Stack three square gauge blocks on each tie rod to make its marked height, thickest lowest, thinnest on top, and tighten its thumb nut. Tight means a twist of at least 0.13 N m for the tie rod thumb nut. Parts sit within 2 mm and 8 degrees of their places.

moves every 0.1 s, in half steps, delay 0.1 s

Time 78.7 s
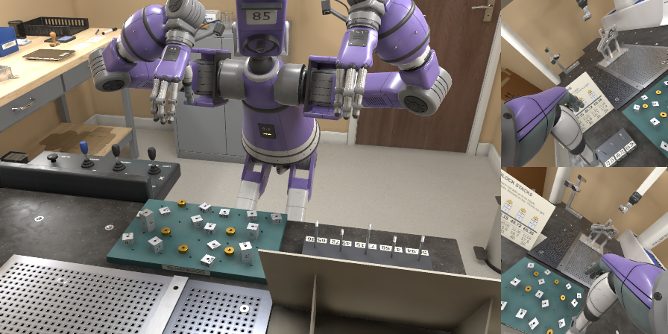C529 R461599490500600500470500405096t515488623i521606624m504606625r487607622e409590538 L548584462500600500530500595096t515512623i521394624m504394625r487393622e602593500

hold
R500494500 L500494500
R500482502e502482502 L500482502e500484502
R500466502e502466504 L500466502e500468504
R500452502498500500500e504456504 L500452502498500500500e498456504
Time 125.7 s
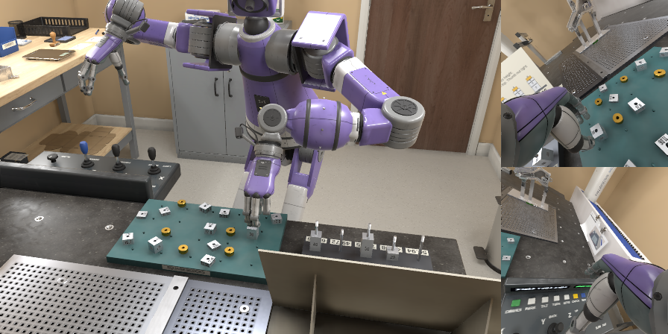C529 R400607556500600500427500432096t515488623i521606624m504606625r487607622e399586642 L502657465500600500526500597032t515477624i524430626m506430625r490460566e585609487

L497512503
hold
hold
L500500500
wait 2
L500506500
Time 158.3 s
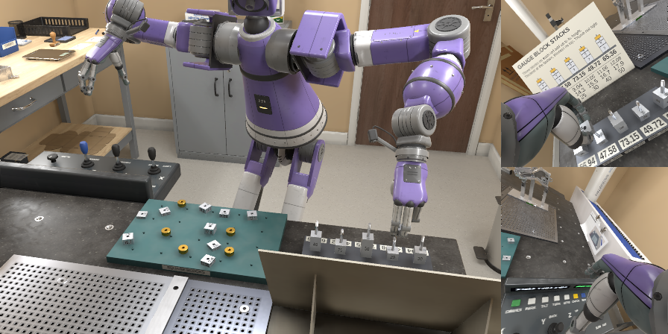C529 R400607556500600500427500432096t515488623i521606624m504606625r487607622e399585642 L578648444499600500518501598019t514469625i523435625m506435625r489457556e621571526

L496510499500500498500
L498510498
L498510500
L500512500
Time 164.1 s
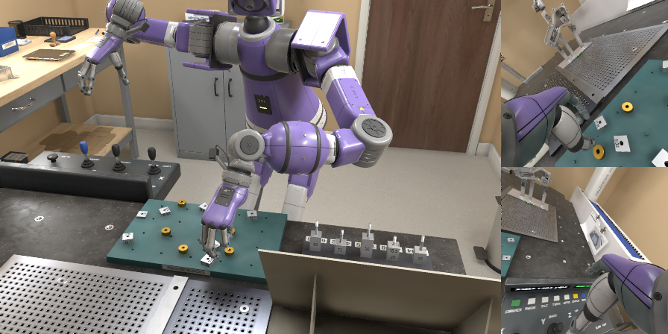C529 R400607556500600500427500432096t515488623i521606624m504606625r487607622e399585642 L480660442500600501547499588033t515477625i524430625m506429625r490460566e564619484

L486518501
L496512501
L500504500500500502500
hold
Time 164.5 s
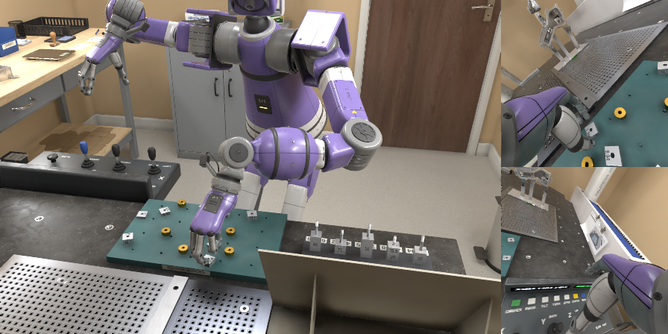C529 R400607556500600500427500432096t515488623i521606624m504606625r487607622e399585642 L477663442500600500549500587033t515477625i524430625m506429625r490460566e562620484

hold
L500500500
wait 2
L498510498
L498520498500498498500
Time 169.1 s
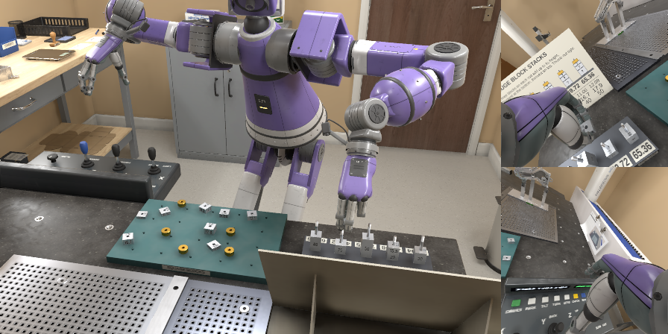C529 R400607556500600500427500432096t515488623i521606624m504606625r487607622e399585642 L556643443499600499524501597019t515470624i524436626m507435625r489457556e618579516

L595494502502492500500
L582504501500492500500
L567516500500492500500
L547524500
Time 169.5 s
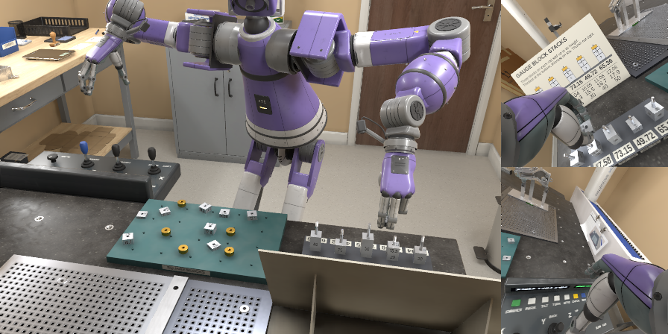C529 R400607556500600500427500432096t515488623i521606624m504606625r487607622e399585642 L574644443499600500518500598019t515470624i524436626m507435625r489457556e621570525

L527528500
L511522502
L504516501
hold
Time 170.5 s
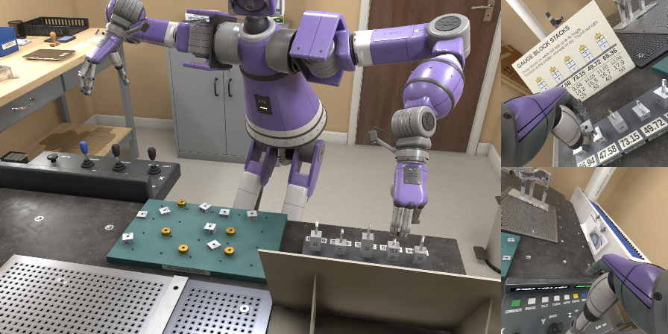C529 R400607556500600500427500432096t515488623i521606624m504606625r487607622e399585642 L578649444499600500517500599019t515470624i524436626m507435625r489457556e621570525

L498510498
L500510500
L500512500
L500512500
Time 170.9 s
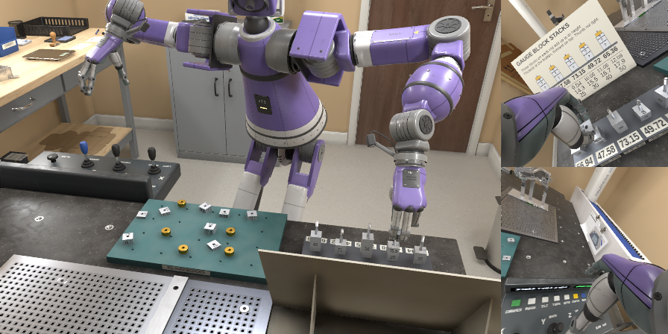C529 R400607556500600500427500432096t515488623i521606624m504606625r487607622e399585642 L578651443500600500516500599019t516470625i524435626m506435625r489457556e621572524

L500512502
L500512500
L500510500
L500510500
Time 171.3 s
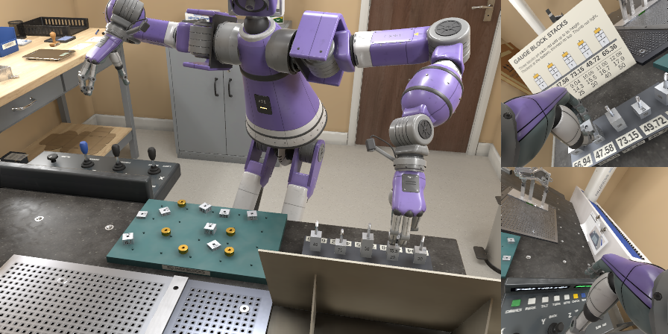C529 R400607556500600500427500432096t515488623i521606624m504606625r487607622e399585642 L578654443499600500516500599019t516470625i524435626m506435625r489457556e620573523

L498512500
L500512500
L500512500
L498510500
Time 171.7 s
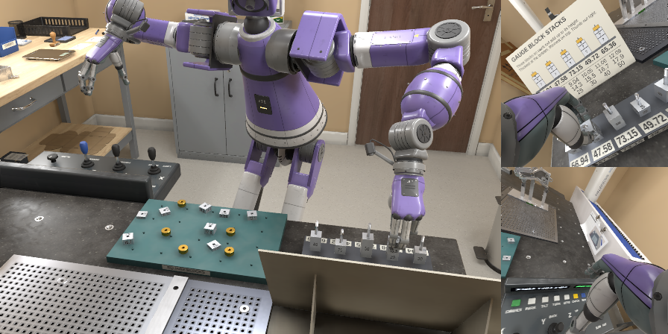C529 R400607556500600500427500432096t515488623i521606624m504606625r487607622e399585642 L578657443499600500516500599019t516470625i524435626m506435625r489457556e620574522

L498508500t501485496
hold
L500500500
hold
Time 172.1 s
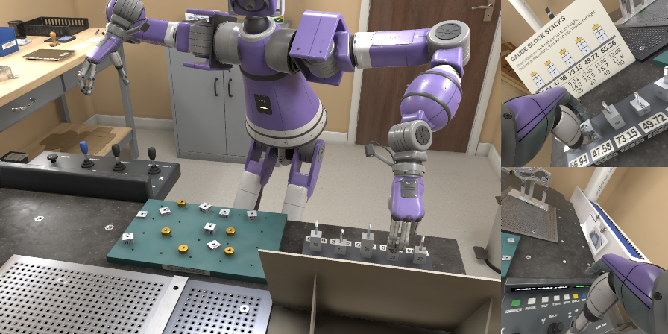C529 R400607556500600500427500432096t515488623i521606624m504606625r487607622e399585642 L578657443499600500516500599019t515470625i524436626m506435625r489457556e620574522

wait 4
L500500500t501492498i499505499m500503499
Lt500499500i500501500m500501500
Lt500501500i500499500m500499500
L500500500t500501500i500498500m500498500
Lt500502500i500498500m500498500
Lt500502500i500497500m500497500
Lt500506500i500496500m500495500r500501503
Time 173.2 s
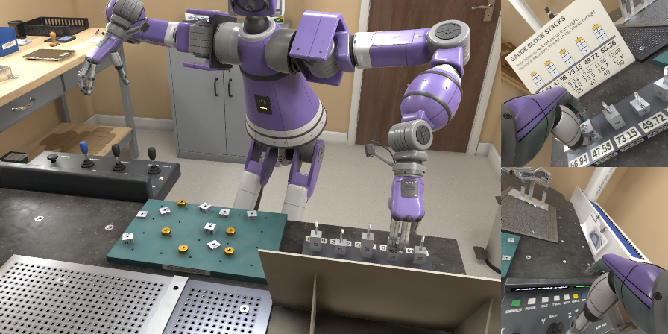C529 R400607556500600500427500432096t515488623i521606624m504606625r487607622e399585642 L578657443499600500516500599025t515473625i524433626m506433625r489457556e620574522

Lt500505500m500497500r501502506
Lt500503500r501503507
Lr501502506e506512507
Lr500501504
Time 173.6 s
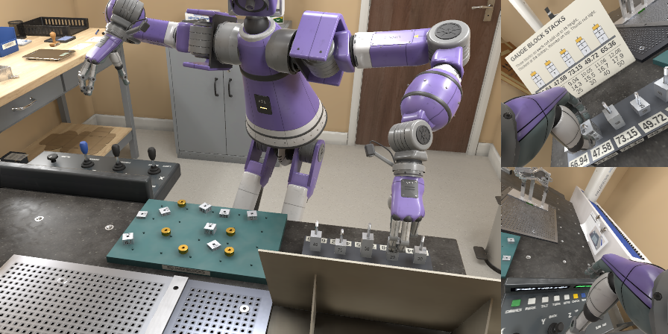C529 R400607556500600500427500432096t515488623i521606624m504606625r487607622e399585642 L578657443499600500516500599033t515477625i524429626m506429625r490460563e621575523

Lr500500503e506514507
L500500500
hold
hold
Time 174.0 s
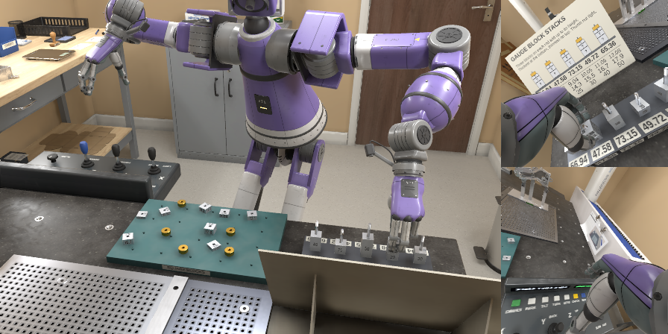C529 R400607556500600500427500432096t515488623i521606624m504606625r487607622e399585642 L578657443499600500516500599033t515477625i524429626m506429625r490460566e621577524

L500490500t500498500i500503500
L496478501t500493499i499505499m500503499
L486464503t500498500i500502500m500503500e504500509
L473454506
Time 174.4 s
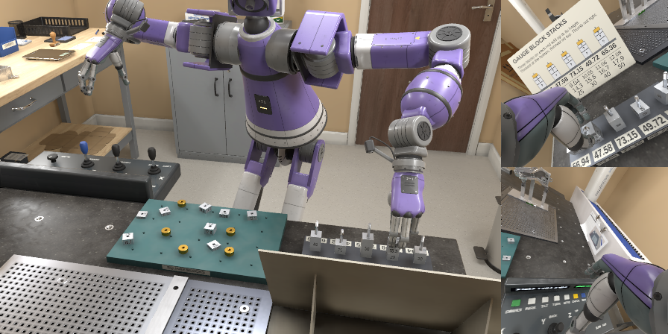C529 R400607556500600500427500432096t515488623i521606624m504606625r487607622e399585642 L577652444499600500516500599025t515473624i523433625m506432625r490460566e622576525

L451456511500502500500i500499500
L430462515
L414474520500502500500
L405486525502504500500
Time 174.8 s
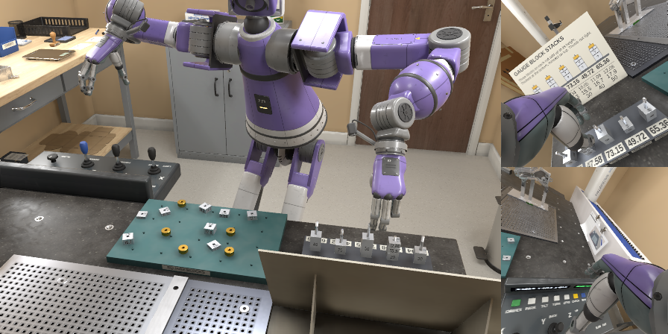C529 R400607556500600500427500432096t515488623i521606624m504606625r487607622e399585642 L562644447500600500517500598027t515475625i523432625m506432625r490460566e621578522

L403496527
L400504528500504500500
L402510529
L405512533500502500500
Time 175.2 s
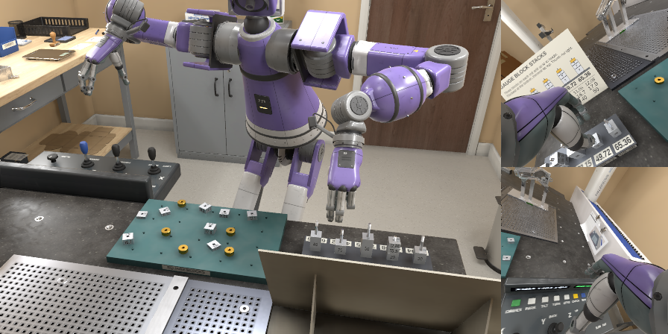C529 R400607556500600500427500432096t515488623i521606624m504606625r487607622e399585642 L541644453500600500520500598027t515475625i523432625m506432625r490460566e614587510

L405514535500504500500
L405516535
L408516536500504500500e432550439
L406516539
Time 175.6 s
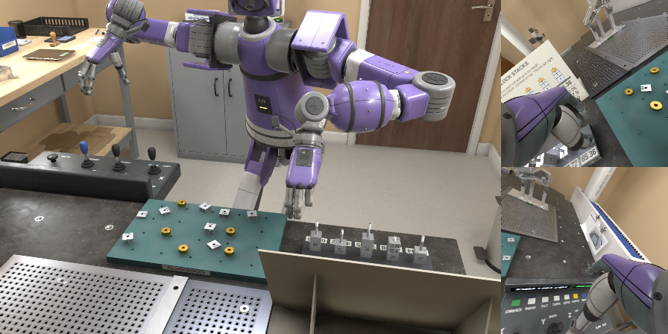C529 R400607556500600500427500432096t515488623i521606624m504606625r487607622e399585642 L520647461500600500522500598027t515475625i523432625m506432625r490460566e601599496

L408516540500504500500
L411516542
L409516544500504500500
L410516546e401540468
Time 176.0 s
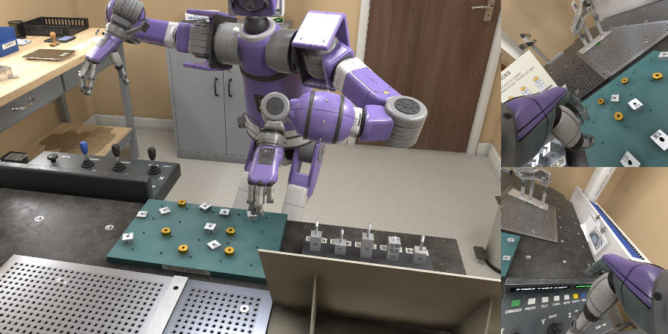C529 R400607556500600500427500432096t515488623i521606624m504606625r487607622e399586642 L500651471500600500525500597027t515475625i523432625m506432625r490460566e581611486

L412516546500502500500e400534474
L412516548500504500500e398534483
L415516551e398532493
L413516553500504500500e398528500
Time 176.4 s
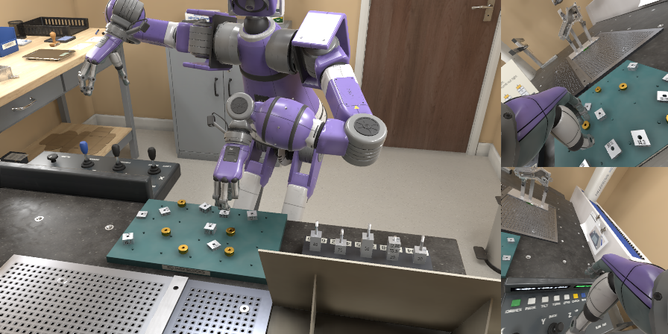C529 R400607556500600500427500432096t515488623i521606624m504606625r487607622e399585642 L481654482500600500526500596027t515475625i523432625m506432625r490460566e558618482

L417516553e401526507
L417516553500502500500e404522512
L423516551500504500500e414518517
L436516544e428514519
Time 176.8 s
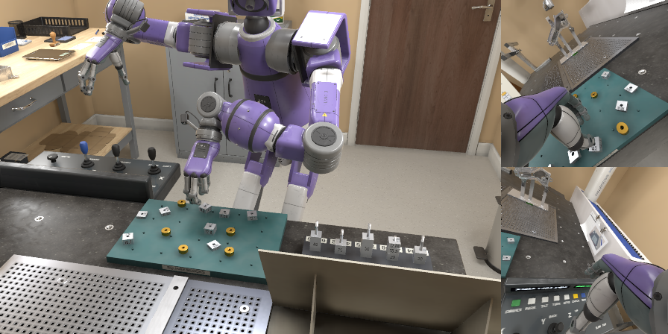C529 R400607556500600500427500432096t515488623i521606624m504606625r487607622e399585642 L463658493501600500529500596027t515475625i523432625m506432625r490460566e537623485

L454516532
L466516524500502502500
L483516514
L493512506
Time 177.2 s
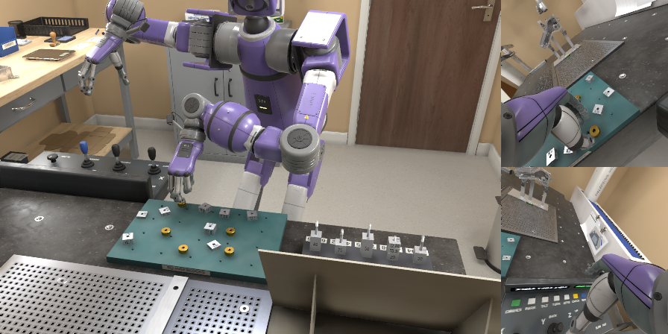C529 R400607556500600500427500432096t515488623i521606624m504606625r487607622e399585642 L455661499500600500530500595027t515475625i523432625m506432625r490460566e529625489

hold
L500502500
hold
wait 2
L500510500
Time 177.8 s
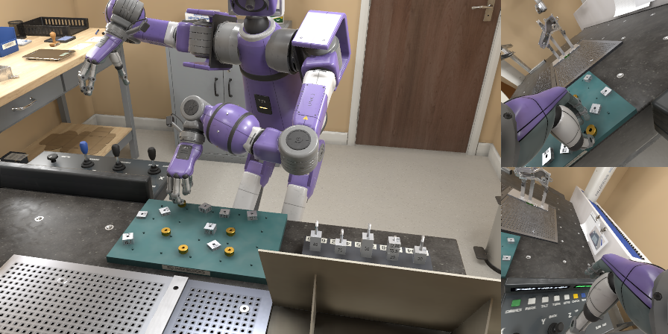C529 R400607556500600500427500432096t515488623i521606624m504606625r487607622e399585642 L455662499500600500530500595027t515475625i523432625m506432625r490460566e529626489

L500520498
L500522498
L500516500
hold
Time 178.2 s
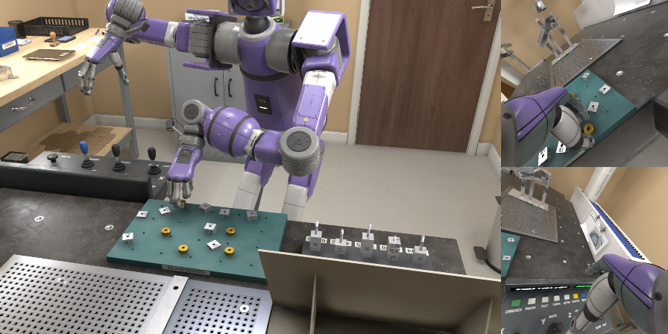C529 R400607556500600500427500432096t515488623i521606624m504606625r487607622e399585642 L455666499500600500530500595027t515475625i523432625m506432625r490460566e530627490

L500502500
hold
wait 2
L500500500t500493500i500505500m500505500
L500502500
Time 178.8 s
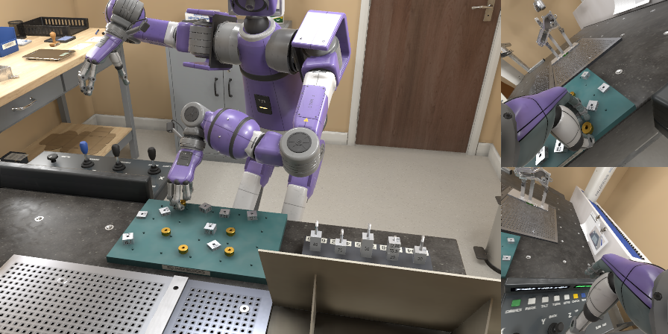C529 R400607556500600500427500432096t515488623i521606624m504606625r487607622e399585642 L455667499500600500530500595026t515474625i523433626m506433625r490460566e530627490

Lt500493500i500505500m500505500
Lt500493500i500506500m500505500
Lt500499499i500501500m500505500
Lt500496498i500502499m500501499
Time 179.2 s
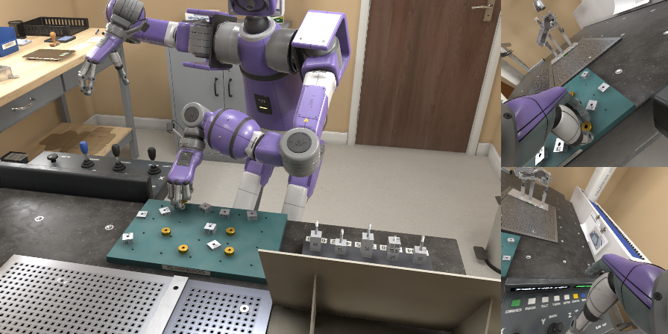C529 R400607556500600500427500432096t515488623i521606624m504606625r487607622e399585642 L455667499500600500530500595016t515469626i524437626m506438626r490460566e530628490

Lt501490497i499504498m500503498r500500499
Lt501484496i499506498m500504497r500500497
Lt502483495i499508498m500507497
Lr500500497
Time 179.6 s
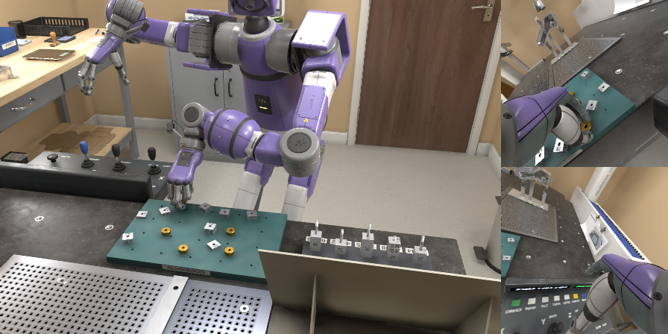C529 R400607556500600500427500432096t515488623i521606624m504606625r487607622e399585642 L455667499500600500530500595014t515466625i524437626m506438625r490460563e530628490

Lr500500497
hold
L500498500i498509497r500500497
L504490499500498500500
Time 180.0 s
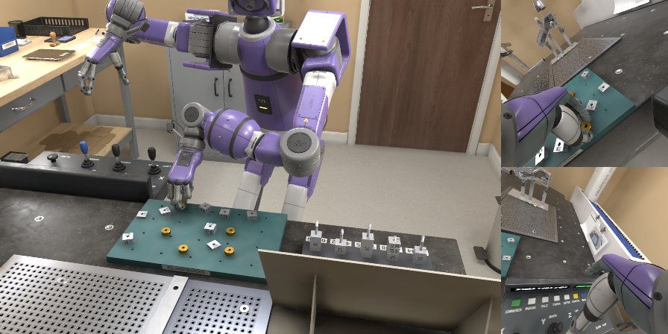C529 R400607556500600500427500432096t515488623i521606624m504606625r487607622e399585642 L455667499500600500530500595013t515466624i524437626m507438625r490460560e530628490

L511482496500494500500r500499497
L528478486500484500500
L550476477500474498500e523486485
L571478468500464500500r500499499e533448464
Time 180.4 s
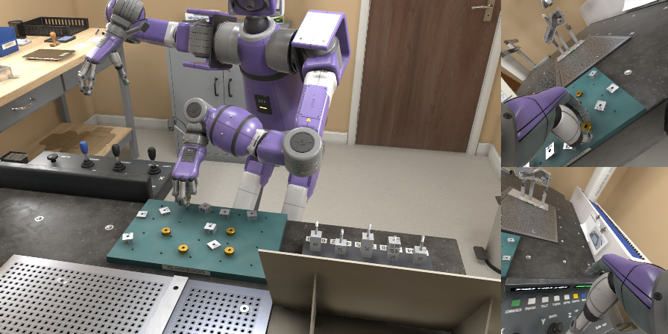C529 R400607556500600500427500432096t515488623i521606624m504606625r487607622e399585642 L461662496500600500519500598013t515466624i524438626m507438625r490459557e533626488

L586478461500454500500e540412448
L591480458500450498500e543404454
L595480457500448498500r500499499e550410465
L597480457502446498500e558424475
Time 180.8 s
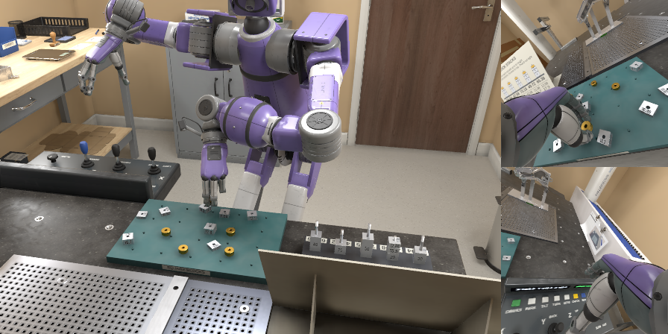C529 R400607556500600500427500432096t515488623i521606624m504606625r487607622e399585642 L480658487499600499483501599013t515466624i524438626m507438625r490458557e543607478

L597480457502446498500e562438485
L595480457502448500500e566450494
L597480457502448500500e571454499
L597482457500448498500e572458503
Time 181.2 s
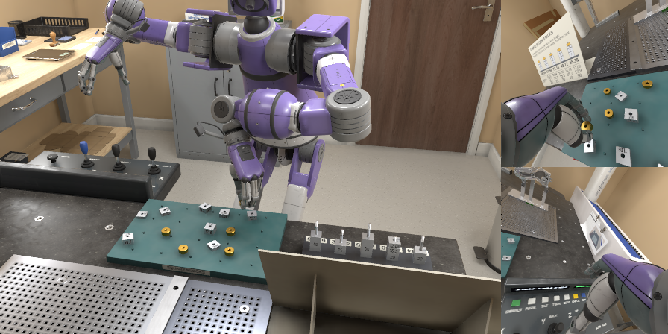C529 R400607556500600500427500432096t515488623i521606624m504606625r487607622e399585642 L501653478499600500446499584013t515466624i524438626m507438625r490457556e558596476

L597480457500448498500e572468511
L595480457502448498500t503486495e573470515
L593482457502448498500e569472518
L593482457500448498500e568478522
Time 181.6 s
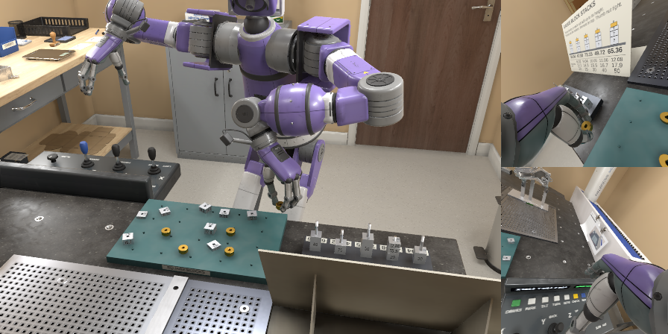C529 R400608556500600500427500432096t515488623i521606624m504606625r487607622e399586642 L523649468500600501417499556013t515467624i524438625m507438625r490457556e575589479

L593480457500450498500e563478525
L596480459500450498500e561478528
L596480459500448498500e553480527
L595480457500448500500e549482528
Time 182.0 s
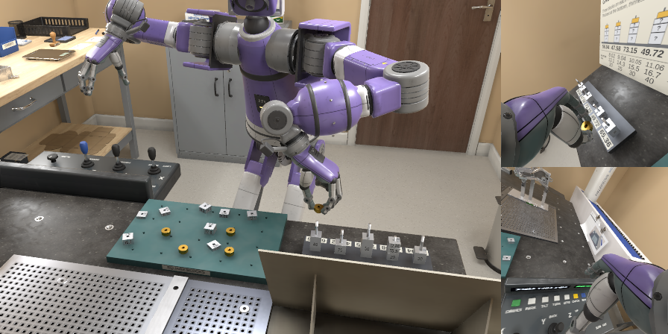C529 R400607556500600500427500432096t515488623i521606624m504606625r487607622e399585642 L544645459500600501402500520013t515467624i524438625m507439625r490457556e588584485

L593482457500450500500e538482525
L593484457500450498500e531486522
L595486457500450498500e527490519
L584498463500456498500e517498513
